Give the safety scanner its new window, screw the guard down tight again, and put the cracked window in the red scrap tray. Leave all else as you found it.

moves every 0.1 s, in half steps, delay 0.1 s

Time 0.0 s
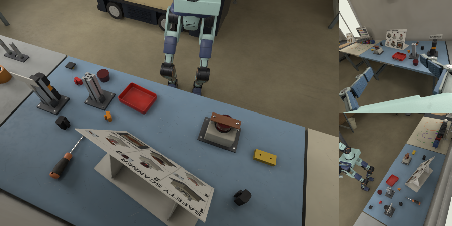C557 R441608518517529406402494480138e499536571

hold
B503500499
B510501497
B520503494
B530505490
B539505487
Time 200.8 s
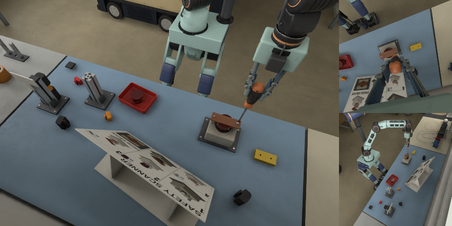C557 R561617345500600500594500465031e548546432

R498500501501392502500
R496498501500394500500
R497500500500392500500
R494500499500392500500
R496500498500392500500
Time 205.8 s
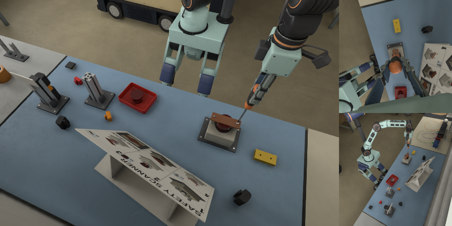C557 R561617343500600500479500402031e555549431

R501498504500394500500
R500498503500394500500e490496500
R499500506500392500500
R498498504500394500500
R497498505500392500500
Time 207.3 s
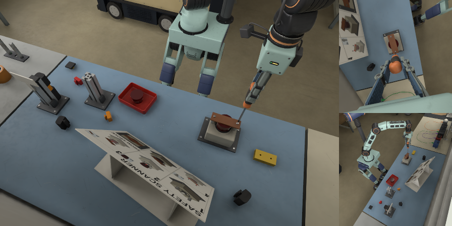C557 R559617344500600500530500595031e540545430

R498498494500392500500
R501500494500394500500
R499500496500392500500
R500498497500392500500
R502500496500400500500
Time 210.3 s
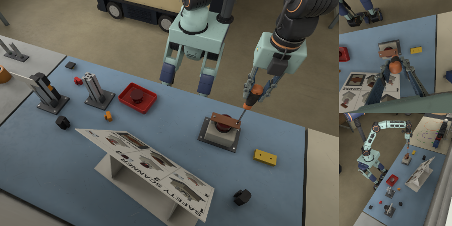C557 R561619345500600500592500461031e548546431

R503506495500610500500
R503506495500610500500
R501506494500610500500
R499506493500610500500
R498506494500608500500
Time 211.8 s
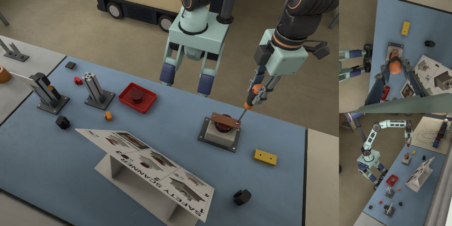C557 R561617343500600500519500402031e554548431

R498500504500392500500
R498500504500392500500
R498498504500392500500
R497498502500392500500
R497500502500394500500
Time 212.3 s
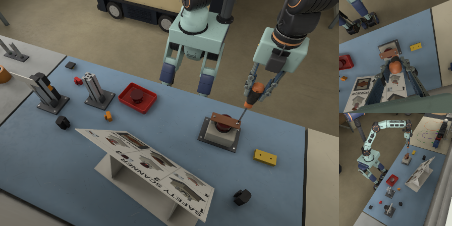C557 R561617345500600500594500465031e548546432

R497500502500392500500
R496500501500392500500
R494500499500392500500
R496500498500392500500
R495498497500394500500e492500496
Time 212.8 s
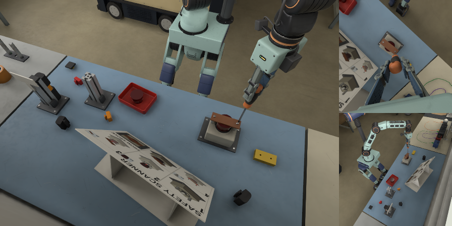C557 R560617345500600500579500561031e543545431

R497498500498392501500
R499500498498392501500
R498500494501394502500
R499500493501392502500
R499502496500390500500
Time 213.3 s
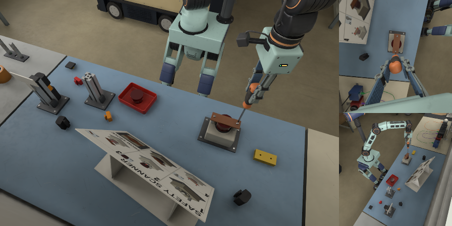C557 R559617344500600500489499599031e540545430

R499498498499394498500
R502498496500394500500
R503500495500398500500
R503506498500438500500
R500510500500478500500
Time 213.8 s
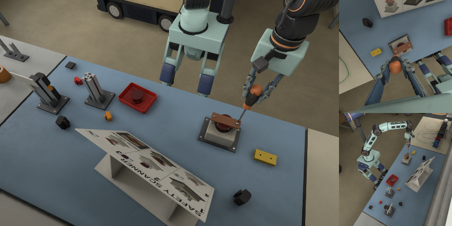C557 R560617343500600500413500549031e535546427

R501514502
R500514500
hold
R500506500500500500500
hold
hold
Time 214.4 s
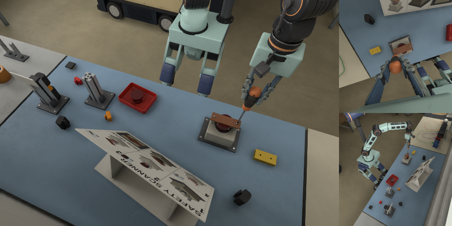C557 R560619343500600500411500545031e535547427

R498506501500546500500
R497506502500590500500
R498506504500606500500
R499506506500610500500
R501506504500610500500
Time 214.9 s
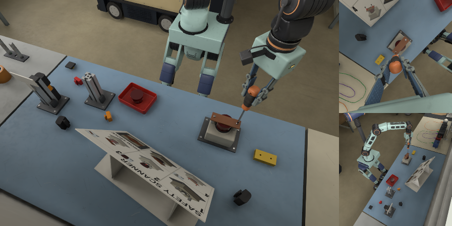C557 R559619344500600500454500589031e536546429

R500506503502610499500e524500504
R501506502502608499500
R507506502501610502500
R507506502501610502500
R505506503500608500500
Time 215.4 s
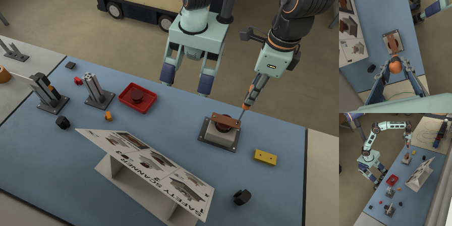C557 R560619345500600500552500585031e542545431

R504506505499608498500
R506506501500610500500
R506506498502610499500
R505506496502612499500
R504506499499610498500
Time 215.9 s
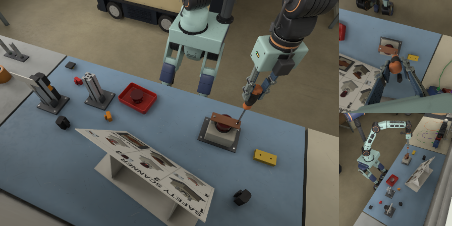C557 R561619345500600500600500501031e546545432

R505506496500610500500
R506506495500608500500e524508499
R505506493500610500500e526508500
R500506497499608498500e521506501
R499506496499610498500
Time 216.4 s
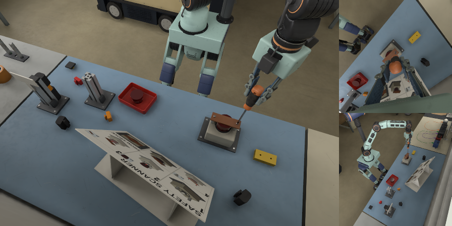C557 R562619344499600500553501415031e552547431

R499506493500610500500
R498506494500610500500
R500506497498610501500
R499504498498602501500
R499494496501564502500
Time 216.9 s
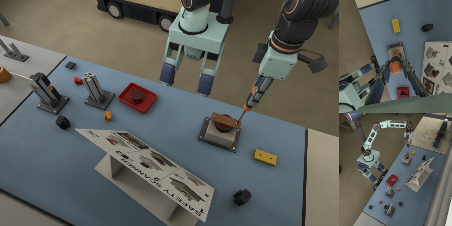C557 R561619343500600500456500410031e556549431

R499486498500516500500
R502486503498460501500
R502492503500414500500
R500498503500394500500
R501500504500392500500
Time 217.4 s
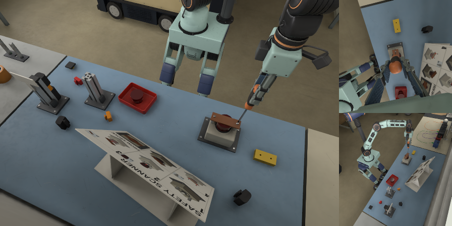C557 R561617343500600500480500402031e556549431

R502498506500394500500e490492503
R501500504500392500500
R498500504500394500500
R498498504500394500500
R498498504500392500500
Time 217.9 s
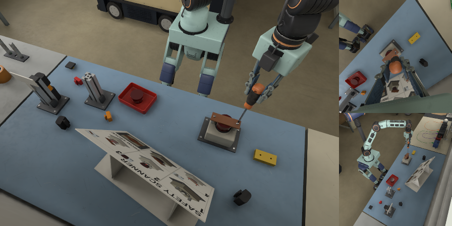C557 R561617344500600500572500431031e551547432

R500500503501392502500
R495500504500392500500
R496500501500390500500
R496498501500394500500
R496500501500392500500
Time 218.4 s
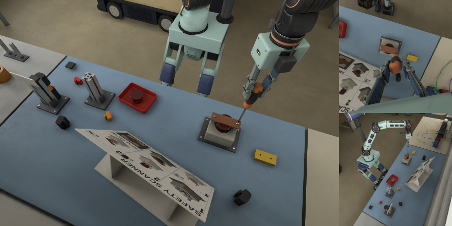C557 R560617345500600500597500525031e546545432

R494500499500394500500
R495500497500392500500
R499500496501392502500e492504493
R498500497500392500500
R499500496500392500500
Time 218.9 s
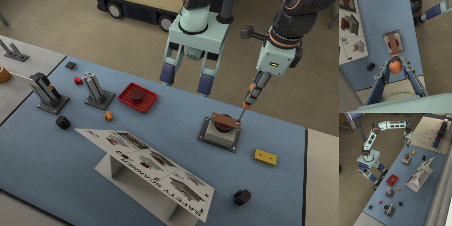C557 R560617344500600500530500596031e541545430

R495498494500392500500
R499500496500394500500
R502500496500392500500
R503498498498392501500
R503500495500400500500
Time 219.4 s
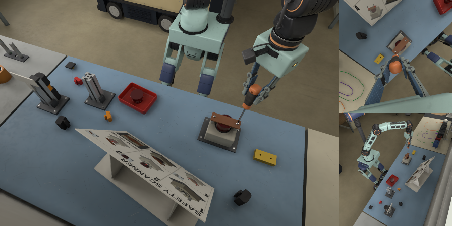C557 R559617343500600500435500576031e537546428

R502506499500436500500
R500512500500476500500
R501512502
R502510499
R500508500
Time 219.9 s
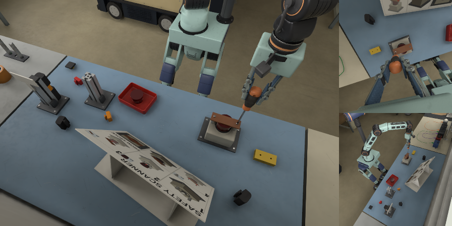C557 R560619343500600500411500545031e535547427

hold
hold
hold
R498506501500544500500
R497506502500588500500
R498506504500606500500
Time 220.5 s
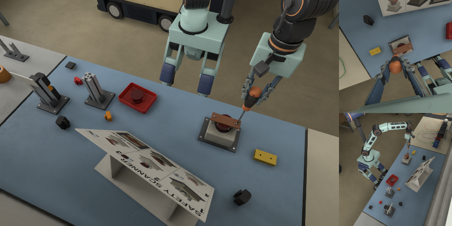C557 R559620343500600500417500555031e535546428

R501506504500608500500e520496510
R501506504500608500500
R502506503500608500500
R501506502502608499500
R501506502502608499500
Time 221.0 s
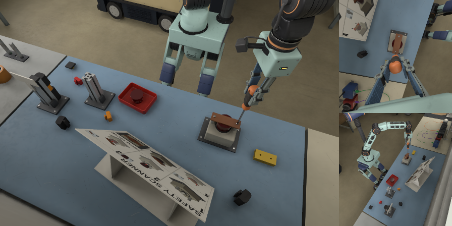C557 R559620344500600500501500600031e540545430

R505506503500608500500
R505506503500608500500
R506506501500606500500e525502506
R503506498502606499500
R507506499500608500500
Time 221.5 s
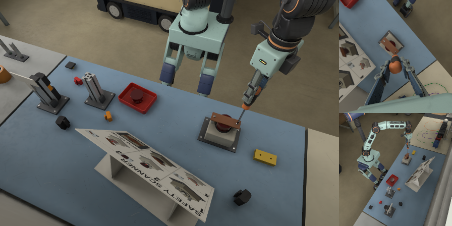C557 R560620345500600500584500554031e544545431

R506506498500608500500
R506506498500606500500
R504506499499606498500
R502506499499606498500
R503506495500602500500
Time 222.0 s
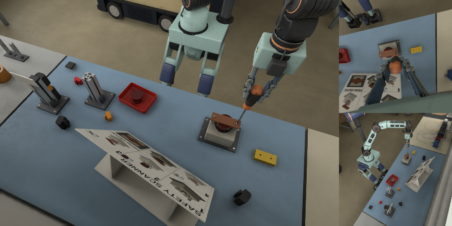C557 R561620345500600500591500459031e549546432

R503506498500564500500
R500506497500524500500
R500506500499508498500
hold
hold
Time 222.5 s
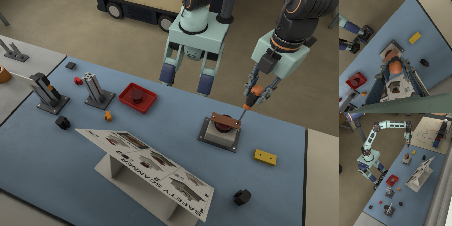C557 R561620344500600500563500422031e551547431

R502506496500530500500
R502506496500556500500
R502506496500568500500
R498506497499570498500e518506501
R501506494500570500500
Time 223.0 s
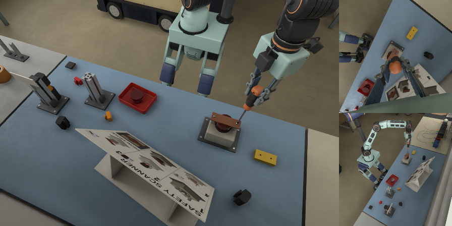C557 R562620344500600500536500407031e553548431

R502506499498568501500
R500506497498570501500
R498506494500570500500
R498506497500572500500
R499506498498568501500
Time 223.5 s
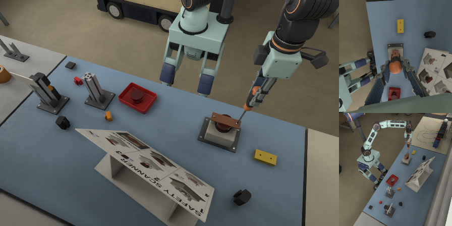C557 R561620343500600500478501402031e556550430

R500506500498544501500
hold
R499506498500510500500
hold
hold
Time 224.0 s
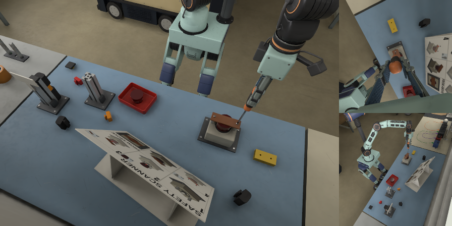C557 R561620343500600500452500412031e558550431

R499506498500502500500
R499504498500496500500
R499488498
R500470500
R501454502498500501500
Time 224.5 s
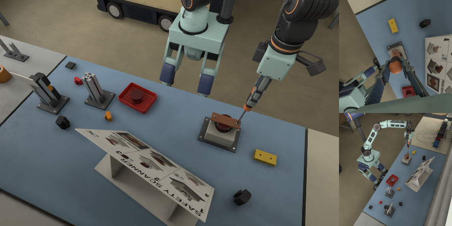C557 R561619343500600500454501411031e557550431

R500460503
R500480500
hold
hold
hold
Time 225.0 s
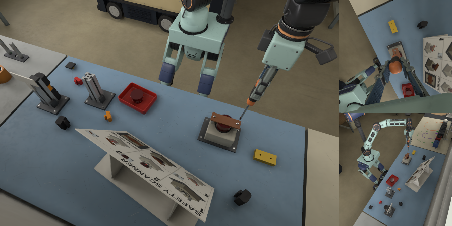C557 R561612343500600500454500411031e556549431

hold
B502497500
B506493500
B510487500
B514482501
B517477501
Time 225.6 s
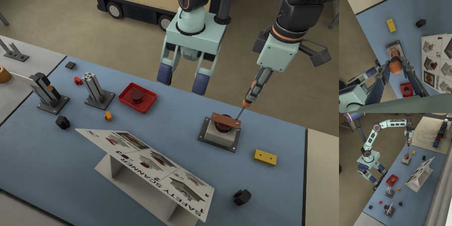C557 R557612342500600500454500411031e553549430

B520473501
B523470500
B526467500
B527466501
B528464501
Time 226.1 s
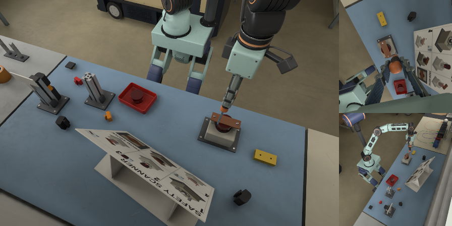C557 R538612336500600500454500411031e535549425

B528463501
B528464501
B527465501
B526467501
B524469501
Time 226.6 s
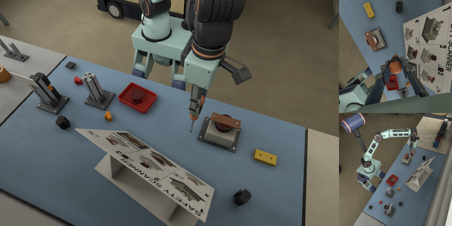C557 R514612330500600500454500411031e511549418

B521473501
B518477500
B515481500
B511485500
B507491500
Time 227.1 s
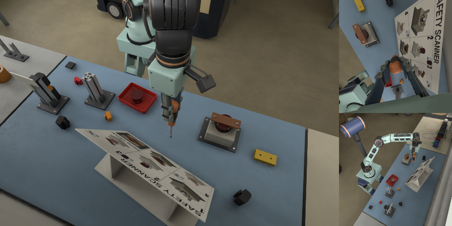C557 R498612325500600500454500411031e494549413

hold
hold
hold
hold
hold
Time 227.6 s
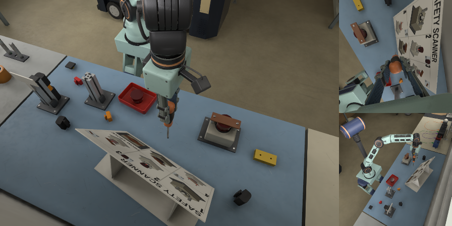C557 R497612325500600500454500411031e491549412

R487500510499494498500
R475500520498486497500
R458498527498476494500
R447498533498470494500
R438498535499468493500
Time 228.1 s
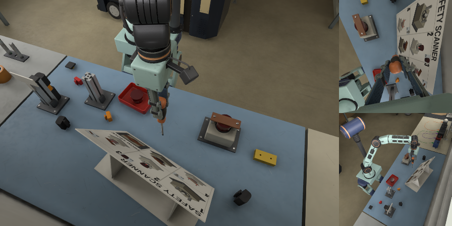C557 R490612329503600498467500406031e488545417

R435498537499466493500
R438500535499466493500
R438500535499466493500
R436502532499464493500
R432504527501464492500
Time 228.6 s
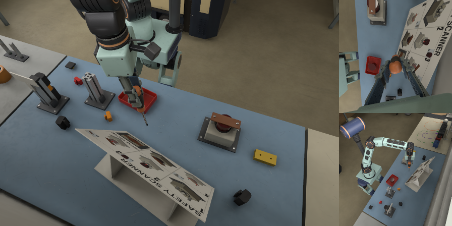C557 R473612339511599499498499400031e477538426

R433508521502466493500
R431512518502466493500
R431516515502466493500
R430520511502464493500
R431524505504464495500
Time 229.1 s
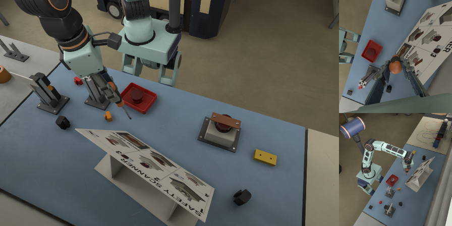C557 R454615344518598505531499405031e469537425

R427528503504466495500
R426532499505466494500
R425534497505466494500
R427538493504466495500
R427540491504464495500
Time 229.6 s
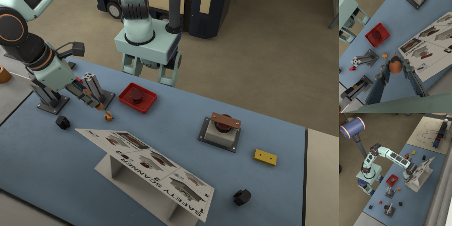C557 R434624344521596516560500420031e461544412

R427542488506464495500e464552440
R426546486506466495500
R432546487505466496500
R432544487505466496500
R440546488506468498500
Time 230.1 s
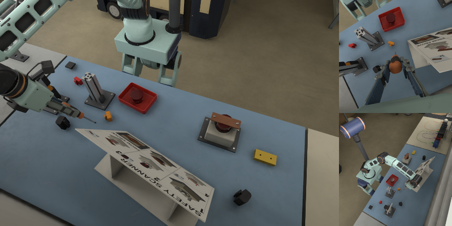C557 R415636341519594528583500444031e449558397

R447548488506472498500
R463546491503480498500
R476546496502488499500
R492542499
R498536497
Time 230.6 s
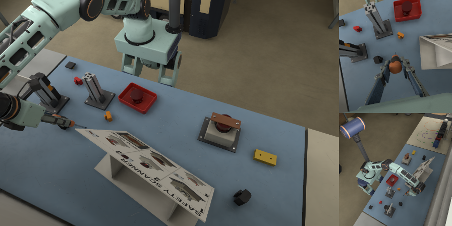C557 R404648339515593535592500462031e440572389

R495524486495500504500
R488518474491500505500
R486518468488500504500
R487520470485500504500
R490524470485500504500
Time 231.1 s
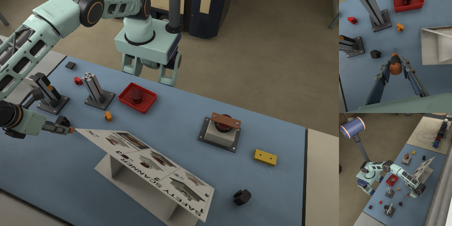C557 R401654334512595530592501462031e439575387

R490528467486500505500
R491530472486502505500
R492532473486502505500
R492530476486500505500
R489532476488500504500
